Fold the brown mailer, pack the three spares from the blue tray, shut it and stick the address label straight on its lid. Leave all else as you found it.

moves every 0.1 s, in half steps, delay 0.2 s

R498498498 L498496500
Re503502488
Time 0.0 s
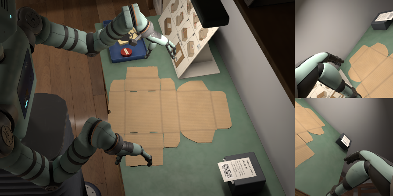C548 R483774424500600500600500502081t513490603i518589604m503590605e416787420 L507757528500600500400500498081t513510603i518411604m503410605e440765554

Re507502471
Re508502465
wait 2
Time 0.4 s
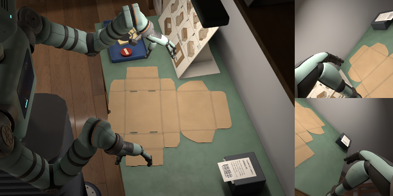C548 R483774424500600500600500502081t513490603i518589604m503590605e416787417 L507757528500600500400500498081t513510603i518411604m503410605e440765555

hold
hold
B493504506
B480511517
B467518528
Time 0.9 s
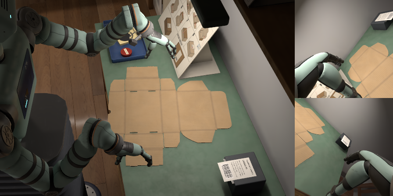C548 R483774424500600500600500502081t513490603i518589604m503590605e417787415 L507757528500600500400500498081t513510603i518411604m503410605e440765555

R481488510 B459522536
B456524538
B458522536
L507500493 B467517528
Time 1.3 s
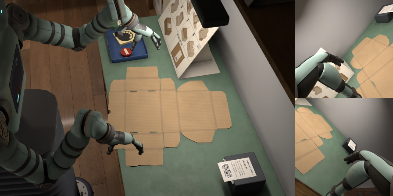C548 R473774438500600500600500510081t513490603i518589604m503590605e407788425 L489757544500600500400500490081t513510603i518411604m503410605e419765566

B482510516
hold
hold
hold
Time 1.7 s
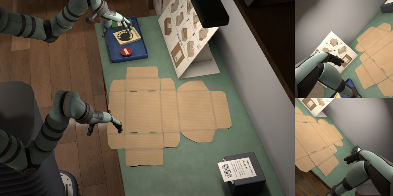C548 R458773454501600499598500518081t513490603i518589604m503590605e396787434 L465756561501600499402501482081t513510603i518411604m503410605e396765575

hold
hold
hold
hold
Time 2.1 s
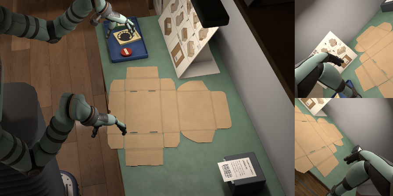C548 R462774453499600500598501518081t513490603i518589604m503590605e396787434 L469757560499600500402499482081t513510603i518411604m503410605e397765575

hold
hold
hold
R496500500 L496500500e499498510
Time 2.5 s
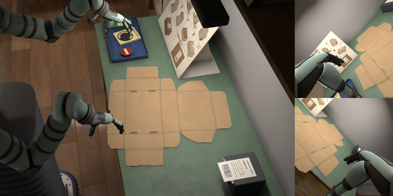C548 R460774453500600500598500518081t513490603i518589604m503590605e396787434 L467757560500600500402500482081t513510603i518411604m503410605e396765575

R496512500e513516469 L496512500e492494535
R498528500e525532450 L498528498e492496558
R500544498500500502500e528542446 L500542498e492500563
R500554498e526544438 L502552498e490500561
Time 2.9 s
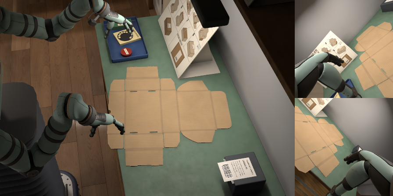C548 R460775453500600500598500518081t513490603i518589604m503590605e397789431 L467759560500600500402500482081t513510603i518411604m503410605e395765579

R500548498e523540448 L500548500e493500554
R498538498e522538466 L496540500e498502544
R496534498e523538472 L496534500e500500538
R496536498e525536470 L496534500e502496536
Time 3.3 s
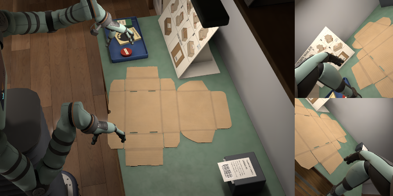C548 R461787453499600499598501518081t513490603i518589604m503590605e402798418 L468770560499600500402499482081t513510603i518411604m503410605e393765592

R498534500e529536471 L498532498e502490536
R500528498e527538489 L498524498e504480537
R498514498e518540520 L496510498e505470533
R496500500500500498500e510520519 Le500468520
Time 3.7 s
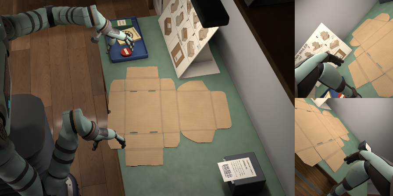C548 R461796453499600499598501518081t513490603i518589604m503590605e408807412 L468779560500600500402500482081t513510603i518411604m503410605e393764601

R496494500 L496492500
hold
hold
hold
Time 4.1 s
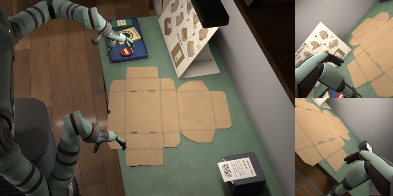C548 R461798453500600500598500518081t513490603i518589604m503590605e410812414 L467780560500600500402500482081t513510603i518411604m503410605e393758606

Lt502499500i500499500
Lt523485502i501495498m500495499
Lt545460494i502481490m500484497
L496498498t547436477i504473482m500475492
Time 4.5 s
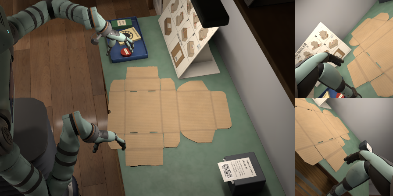C548 R461798453500600499598500518081t513490603i518589604m503590605e410812414 L467780560500600500402500482081t513510603i518411604m503410605e393758606

Lt520425463i504477482m500470484
Lt491438465m500481488
Lt480464479m500491492
Lt485486493m500497497
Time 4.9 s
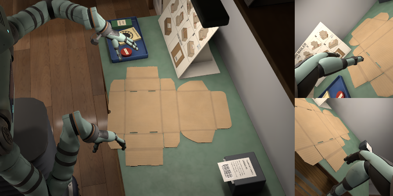C548 R461798453500600499598500518081t513490603i518589604m503590605e410812414 L467780560500600500402500482052t568450584i521386589m503384597e393758606

Lt493499502i501501500m500513509
Lt494507509i502511509m501554516
Lt490513513i502519513m501585489
Lt482516511m501572454
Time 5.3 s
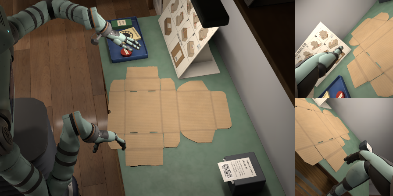C548 R461798453500600499598500518081t513490603i518589604m503590605e410812414 L467781560500600500402500482021t549415565i522384587m503378592e393758606

Lt484511507i501509504m501535450
Lt489505502
Lt496503500i500501500m500500492
Lm500500498
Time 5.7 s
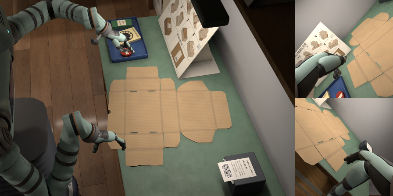C548 R461798453500600499598500518081t513490603i518589604m503590605e410812414 L467781560500600500402500482000t531430579i524406602m505466562e393758606

R510498503502498498500 L506506503500506500500t500501499i500499499m500500499
R543500516505490494500 L521526512500520498500t500502500
R574500526505486488500t500502500i500499500m500499500 L534542518500530498500
R586502529506484484500t500507502i500496501m500498500 L542548522500534498500
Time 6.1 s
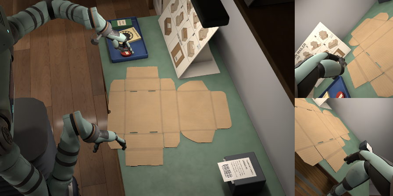C548 R462798454500600500598500519081t513490603i518589604m503590605e411811412 L468781560500600500401500484000t527433579i524410604m505466554e393759606

R584502529508482485500t500501500i500499500 L542550522498536498500
R582502526508484485500 L540548520498536496500
R582502526508484485500t500499500i500500501m500498500 L540548520500536496500
R582504526508482485500 L544546521500536496500
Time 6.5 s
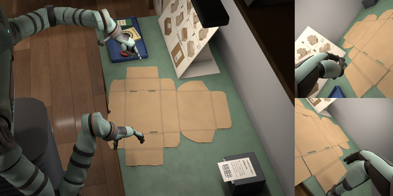C548 R479799460508600504595491530081t513494604i518586605m503588605e421804404 L477792565500600499400500509000t527435579i524411604m505466554e391768603

R582504526508484485500m500499500 L546546519500534496500
R582504526508484485500 L547544517500534496500
R578508524508484485500t500502500 L545540517500536496500
R570516519508484485500t500506501i500499500m500498500 L547534515500536496500
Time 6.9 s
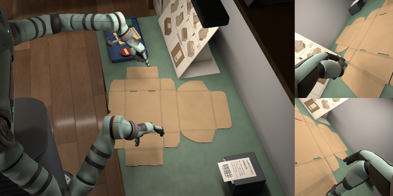C548 R498800466518598510589480541081t513492604i518585606m503586605e428799404 L487803570502600498406503535000t527435579i524411604m505466554e395774598

R561526512508484485500t500501500i500501500m500499500 L547532513502534498500
R554536505508482485500t500498500 L547532511502534498500
R542534502507486487500 L540524506500530496500
R520518500505492492500 L518512502502516498500
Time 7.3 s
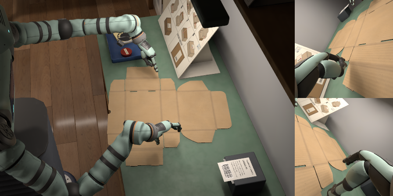C548 R515805471526595517581469550075t513496605i518582606m503585605e433795405 L498812573503600496419504559000t527435579i524411604m505466554e407775589

L502500500
L496494500502500498500
hold
L496496500500500500500
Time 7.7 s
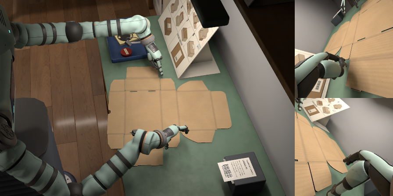C548 R521810471530593522575463555079t513493604i518584606m503585605e434794405 L504816574503600496428505570000t527435579i524411604m505466554e415771582

hold
hold
hold
hold
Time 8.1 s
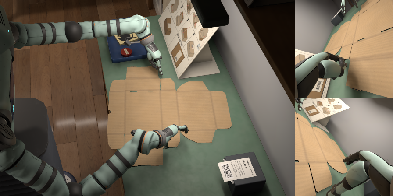C548 R521810472530593522575463554079t513493604i518585606m503585605e433794405 L504816574503600496428505570000t527435579i524411604m505466554e415772582

R496494500 L494494499
R496494500 L494492497
R496494498 L494494497
hold
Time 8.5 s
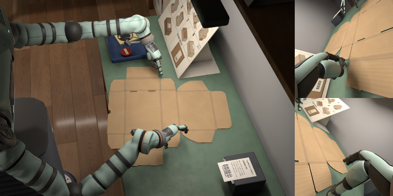C548 R520809472530593522575463554079t513493604i518585606m503585605e433794405 L503816574503600496428505570000t527435579i524411604m505466554e415772582

hold
R500512502 L498510500
R500524502 L500522500
R500524500 L500522500
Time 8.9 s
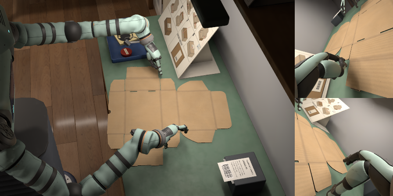C548 R520809471530593522575462554079t513493604i518585606m503585605e433794405 L503816574504600496428505570000t527435579i524411604m505466554e415772583

R498516500 L498516500
R496506500 L496506500i500497498
R498500500 Li500497498
Li501498498
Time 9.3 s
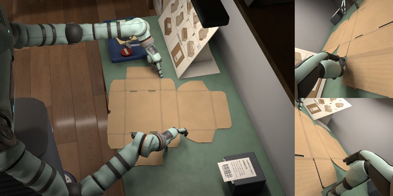C548 R520815472530593522575463554079t513493604i518585606m503585605e432795406 L504820574504600496428506570000t527435579i524410604m505466554e416773581

Li501498498
Li501497497
Rt500501500
R500498498 Li501498496
